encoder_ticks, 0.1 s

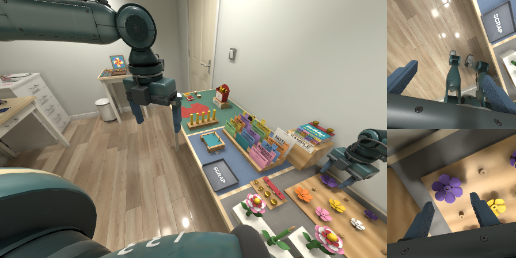R joints 84 43 -103 51 -83 75 -112, 576 -407 70, -1 0 -100, -86 -50 1, 62. L joints -29 130 51 119 127 -85 54, 353 222 341, 0 0 -100, 0 -100 0, 110. Torso joints 430. Base. Camera 111 29 550, 74 27 -62, 34 -94 0
3009,2537,875,2633,1109,2900,770,62,1715,3528,2628,3402,3487,1083,2667,110,430,0,0,2048

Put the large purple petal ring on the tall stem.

2995,2508,883,2554,1118,2900,721,62,1715,3528,2627,3403,3487,1083,2667,110,430,0,0,2048
